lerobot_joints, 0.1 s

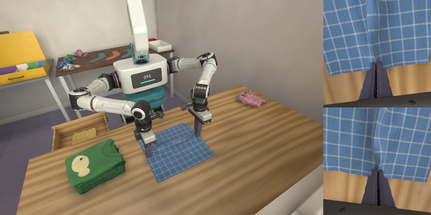R joints 106 31 -101 79 -77 89 -41, 542 -180 834, 2 0 -100, 100 -3 2, 2. L joints 110 17 -110 71 -68 83 -43, 550 100 834, 2 0 -100, -100 4 -2, 2. Torso joints 194. Base. Camera 1015 -308 1450, -74 33 -59, 45 89 -6
{"right_j1.pos": 105.6, "right_j2.pos": 31.0, "right_j3.pos": -101.1, "right_j4.pos": 79.0, "right_j5.pos": -77.3, "right_j6.pos": 89.1, "right_j7.pos": -41.4, "right_grip.pos": 2, "left_j1.pos": 110.4, "left_j2.pos": 17.1, "left_j3.pos": -110.3, "left_j4.pos": 71.3, "left_j5.pos": -68.0, "left_j6.pos": 83.0, "left_j7.pos": -42.9, "left_grip.pos": 2, "t1.pos": 194.0, "forward.pos": 0.0, "left.pos": 0.0, "turn_left.pos": 0.0}

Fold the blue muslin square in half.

{"right_j1.pos": 108.5, "right_j2.pos": 31.5, "right_j3.pos": -99.7, "right_j4.pos": 79.4, "right_j5.pos": -77.1, "right_j6.pos": 91.0, "right_j7.pos": -41.2, "right_grip.pos": 0, "left_j1.pos": 113.1, "left_j2.pos": 17.3, "left_j3.pos": -109.0, "left_j4.pos": 70.8, "left_j5.pos": -67.7, "left_j6.pos": 85.0, "left_j7.pos": -43.1, "left_grip.pos": 0, "t1.pos": 194.1, "forward.pos": -0.1, "left.pos": 0.0, "turn_left.pos": 0.0}
